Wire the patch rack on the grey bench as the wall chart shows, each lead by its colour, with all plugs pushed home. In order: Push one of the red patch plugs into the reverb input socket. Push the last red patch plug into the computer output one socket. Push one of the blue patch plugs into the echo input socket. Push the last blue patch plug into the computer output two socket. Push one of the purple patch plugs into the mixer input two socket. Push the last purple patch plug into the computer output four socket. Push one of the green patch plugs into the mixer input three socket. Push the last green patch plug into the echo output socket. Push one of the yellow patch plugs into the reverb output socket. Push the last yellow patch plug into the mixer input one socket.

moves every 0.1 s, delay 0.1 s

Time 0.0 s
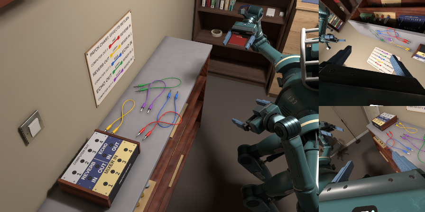C543 R592689553448544427426518564110e647728622 L582693445468547582420533449110e626727363

hold
R500498500 L500498500
R500493500e500493500 L500493500e500493500
R500485500e500485500 L500485500e500485500
R500478500e499479500 L500478500e498480501
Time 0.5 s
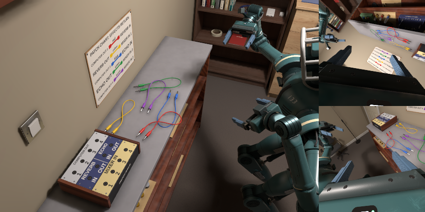C543 R592687553448544427426518564110e647727622 L582691445468547582420533449110e625726363

R500474500e495476499 L500474500e494478503
R500476500e497478499 L500476500e496479502
R500479500e500479500 L500479500e501479500
R500480500e502479500 L500480500e502478499
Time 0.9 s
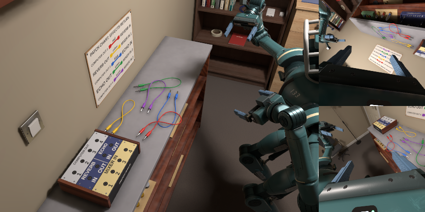C543 R592676553448544427426518564110e645718622 L582680445468547582420533450110e624717364

R500478500e501478500 L500478500e501477500
R500476500e499476500 L500476500e500477500
R500479500e500478500 L500479500e500478500
R500482500e501482500 L500482500e501482500
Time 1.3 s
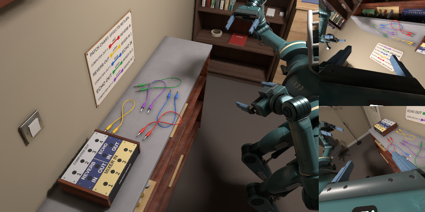C543 R592667553448544427425518564110e646708622 L582671445468547582420533450110e624707363

R500481500e501481500 L500481500e501481500
R500482500e503480501 L500482500e504479499
R500486500e506484501 L500486500e507481497
hold
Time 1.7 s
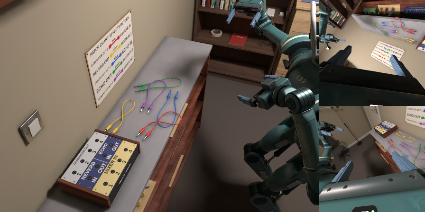C543 R592659553448544427426518564110e646700622 L582663445468547582420533449110e625698363

hold
hold
hold
L500499500
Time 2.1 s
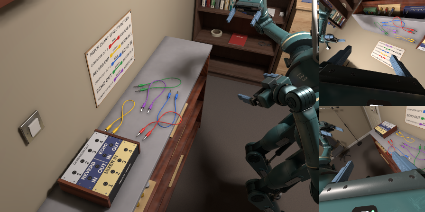C543 R591658553448544427426518564110e647698622 L582662445468547582420533449110e626696363

R500498499499500499460 L501498501501500500460
R500494491492497495460 L504492508506502498460
R501489482483493491460 L508484517513505496460
R500485478478492487460 L511478521517506494460
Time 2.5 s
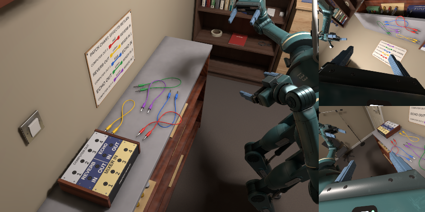C543 R592657550452541422425526560092e646698622 L583660448471543585420538453096e625696363

R500482479477491485460 L512475520518507493460
R500479480476490483460 L514472518519507492460
R499477481475490481466 L514471516520507491462
R498476484475490479500 L514470515520508490500
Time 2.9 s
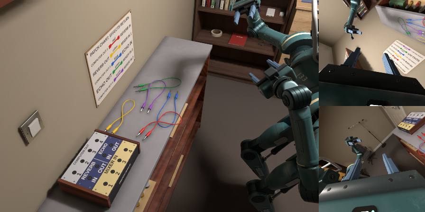C543 R592648541472519406428561534056e637702618 L589649456483521596422557474060e620699366

R498475487475489478500 L513469513520508488500
R495473490475488477500 L513468510520508487500
R493472492475487475500 L512467507521509486500
R489473495476486473500 L511467504521509485500
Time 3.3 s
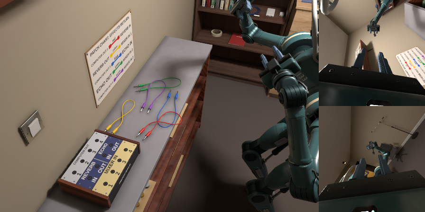C543 R590637536490489401452587495036e629707613 L595636461496493600433574502035e614702369

R485474498476485472500 L509466501521509484500
R481476499476484470500 L506466498520510483500
R478478501477483469500 L503467496520511482500
R473480502478482468500 L499469494520510480500
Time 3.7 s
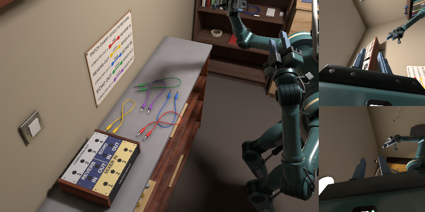C543 R583626535500456410498590456036e621712606 L598621461505464593456583535035e610705373

R469483502479481467500 L496471492520510479500
R464488501479481466500 L492473489519510479500
R460493500480480465500 L487475488519510478500
R455499498480479464500 L481478487519509476500
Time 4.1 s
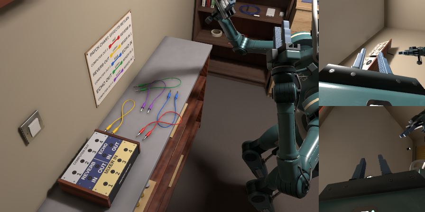C543 R569620536495431428552559439036e614716597 L596609457502438578489578562035e607706376

R452503495481479464500 L477483486518508476500
R450510491481479464500 L472488485518507475500
R449516488481479464500 L467493484518506474500
R447523483482479463500 L462500484517505472500
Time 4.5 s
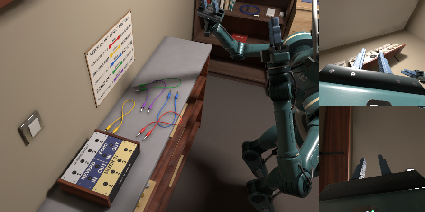C543 R548623533475420446588504453036e609720589 L585602451483421559523555580035e608705375

R448529479483479463500 L458507484517503471500
R451536474484479463500 L455515484516500471500
R453542469484480462500 L453522484515499470500
R458547465485481462500 L453532484513497469500
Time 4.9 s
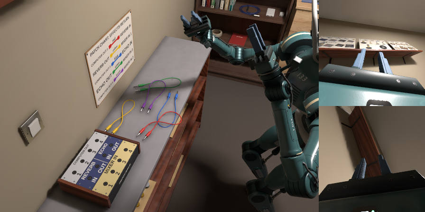C543 R523639522444431454580440494036e605723578 L563608444446425539544515589035e612700371

R463552461487482462500 L454540484511495468500e510488492
R469556458488483462500 L458549485509494467500
R475560455488484461500e494500485 L462556486507493466500
R483564452490485461500 L469563487505492465500
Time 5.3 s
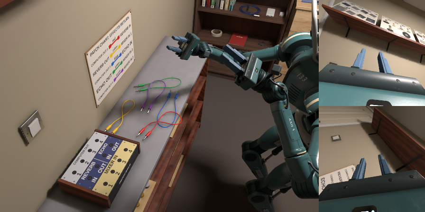C543 R510659506427455448539411522036e603724573 L547625438417451526537485592035e615697368

R489565453492486462500 L476567489503492465500
R498566453493487462500 L485571492500493465500
R506566452494488462500 L493573494497495465500e503496498
R514565453496489463500e497502483 L502571495494496466500e503495498
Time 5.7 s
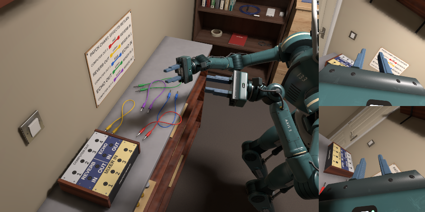C543 R507688486423491436480409537036e601724567 L538655434401498515515470594035e616696367

R520561455497489465500e497501484 L510568495493496467500e500496500
R527558458498489466500e498503483 L518566494492497467500
R532555460499489466500e500505482 L524562492491497468500
R538550463501489468500e500505482 L529557489491498469500
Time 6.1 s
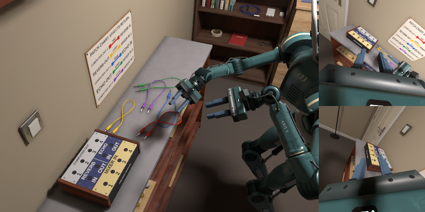C543 R516714466439525425432435533036e600725559 L543684431411546507496478598035e617694367

R541546466502489469500e501505482 L533552488491498470500
R543540470502490470500e501504483 L537545486491498471500
R545536473503491472500 L537538485492498474500
R545531478504491474500 L525523490495499483500
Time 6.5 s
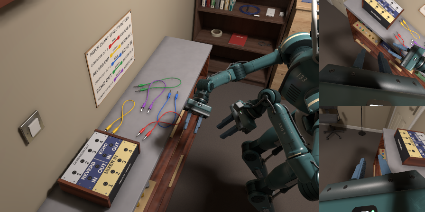C543 R534733452469548418406473520036e600728551 L558705425439579496487496599035e618694366

R542527483504492476500
R527516490503495484500 L501501500
R510506497501498494500
hold
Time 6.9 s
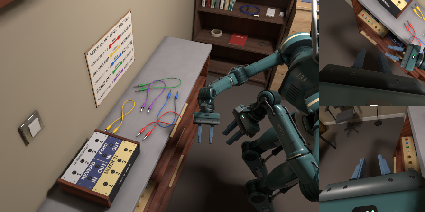C543 R548742446492557419401500510036e601730545 L563709423447585493487500599035e619694366

hold
R499500500
hold
B501501499
B503504494
B506509488
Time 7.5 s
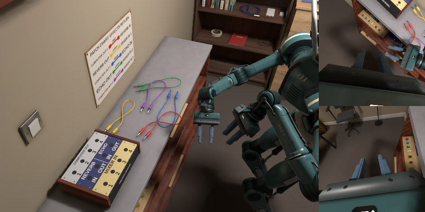C543 R548742446492557418401500510036e601730545 L563709423447585493487500599035e619694365

B510514481
B514519475
B517523469
B520527463
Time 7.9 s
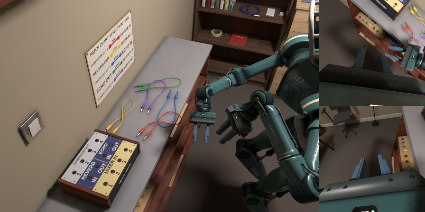C543 R541742447487557419401500515036e599730544 L555709424447585496492500600035e608694364

B523530459
B525533455
B526534453
B527535451
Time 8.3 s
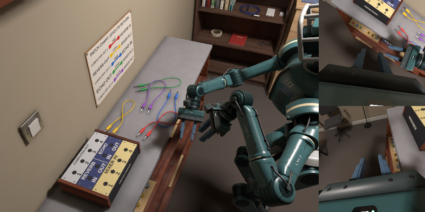C543 R526742452478557421404500527036e595730541 L536709428447585502504500600035e582694361

B528536450
B528536450
B527535452
B526533454
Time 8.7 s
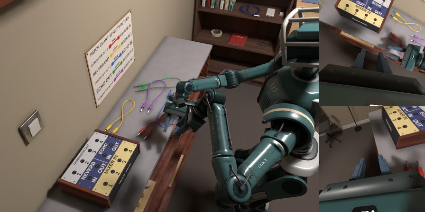C543 R508742461466557425409500541036e590730539 L515709435448585510519500598035e550694363

B524532457
B521529461
B519525465
B516521471
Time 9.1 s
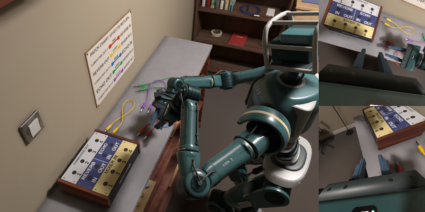C543 R494742471457557430415500553036e585730537 L497709444449585517531500595035e522694368

B513517477
B509512483
B505507490
hold
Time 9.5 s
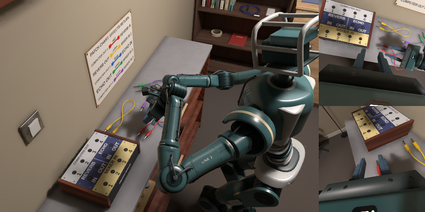C543 R486742477452557434419500559036e582730537 L487709451451585520538500592035e507694372

hold
R501511501500500500496 L498509510493505502500
R500523502 L495518520485511504500
R500529502 L493523525478515505500e481501538
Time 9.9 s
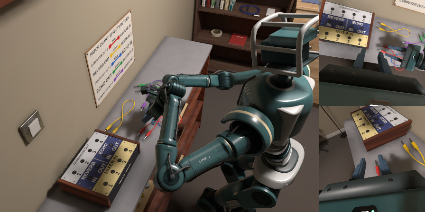C543 R486743478451557434419500559032e582730537 L486710452450585519541504591035e505695375

R500526501 L493523524475517505500e484488538
R501521500 L494521522472519504500e485481538
R500517500 L495519519473518503500e490480536
R500512501 L497511512482512501500e494486523
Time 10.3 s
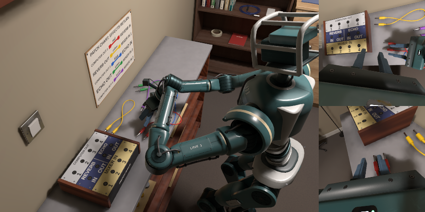C543 R486754478451557434419500559032e584734535 L483720463447585501561537571035e498692392

R500503500 L499503504
hold
hold
hold
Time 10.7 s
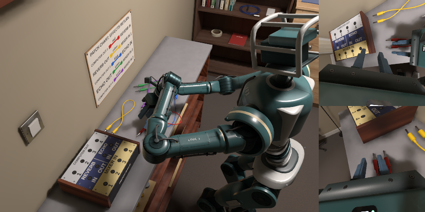C543 R486757478451557434419500559032e585736534 L483722466446584493567547557035e496688398

hold
hold
R499500501
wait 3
R500501500
R499503500
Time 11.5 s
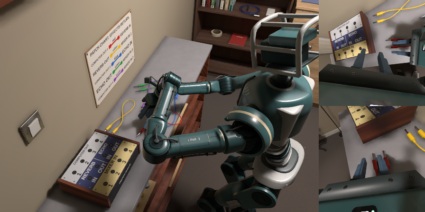C543 R486757479451557434419500559032e585736534 L483722466446584493567547557035e496688397

R499505500
R499505500
R499505501
R499505501
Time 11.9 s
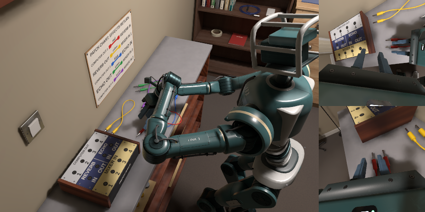C543 R485759479452557434419500559032e585736534 L483723466446584493567547557035e496688397

R499505500
R499505500
R499505500
R499505500
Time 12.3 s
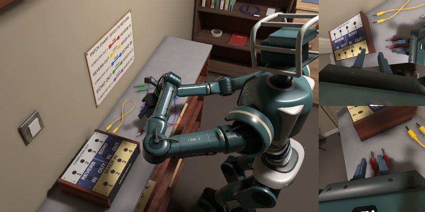C543 R485761479452557434419500559032e585737533 L483722466446584493567547557035e496688397

R499505500
R500505500
R500505500
R500506500
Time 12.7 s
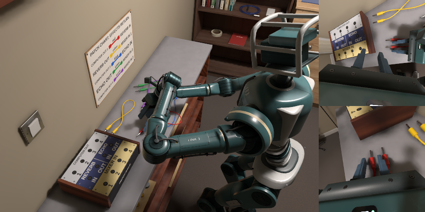C543 R485763479451557434419500559032e585737532 L483722466446584493567547557035e496688397

R500506500
R501506500
R500505500
R500506500
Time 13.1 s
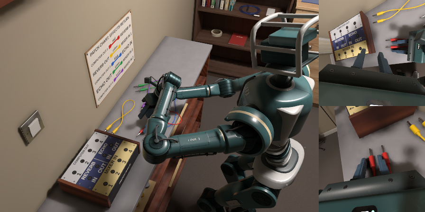C543 R485766479451557434419500559032e585738531 L483722466446584493567547557035e496688397

R500500500
hold
hold
hold
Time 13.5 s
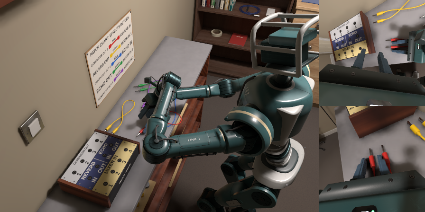C543 R485766479452557434419500559032e585738531 L483723466446584493567547557035e496688397

hold
hold
R500501501
R500501501500500500468
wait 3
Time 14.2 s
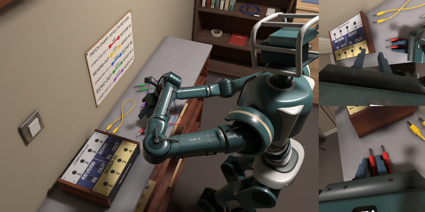C543 R485766479451557434419500559021e585738531 L483722466446584493567547557035e496688397

hold
hold
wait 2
R509491496
R520481491
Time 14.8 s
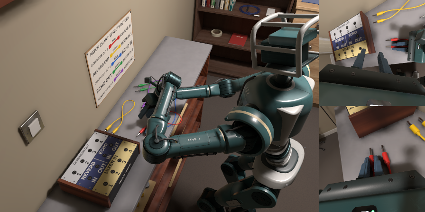C543 R485766479451557434419500559013e586739532 L483722466446584493567547557035e496688397

R535483485
R547493481 L500501502499501500500
R548498481 L497508509492505500500e498493516
R542498483e524513511 L495516517483511499500e496485529
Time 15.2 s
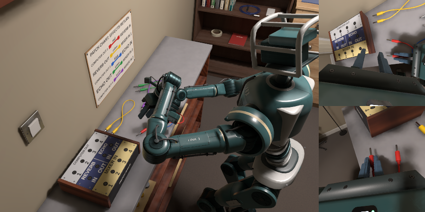C543 R498760474451557434420499560013e594744537 L483723466446584493567547557035e496688398

R534499486 L493519522476515498500e497478541
R526499489 L493519521473517497500e500474545
R515500494 L493519519471519495500e505471549
L494519518469519493500e510471552
